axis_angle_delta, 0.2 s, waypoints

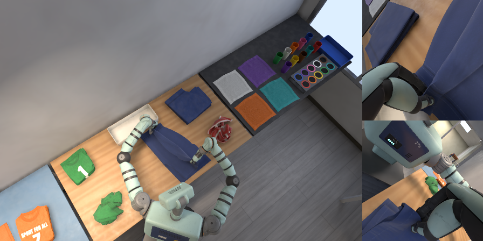R 504 -12 912, -24 18 -96, -80 52 30, 0, tips 9 25 104, 17 36 103, 3 39 106. L 679 353 845, -24 18 -95, -80 52 30, 1, tips 14 -33 104, 17 -48 105, 4 -46 105. Base. Camera 39 34 2662, 39 7 -92, 29 -95 5

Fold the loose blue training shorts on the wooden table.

right position: -2.5 1.3 2.0; rotation: 0.19 -0.27 0.94 1.4; thumb: 0.8 3.6 -1.7; index: -0.3 -2.0 -1.3; middle: 0.3 -1.4 -0.9
left position: -0.6 0.3 0.5; rotation: 0.53 0.80 0.28 0.9; gripper: 0.0; thumb: 0.5 -3.4 -2.1; index: 0.0 2.2 -1.2; middle: 0.1 1.3 -0.7
base: 0.0 0.0 0.0
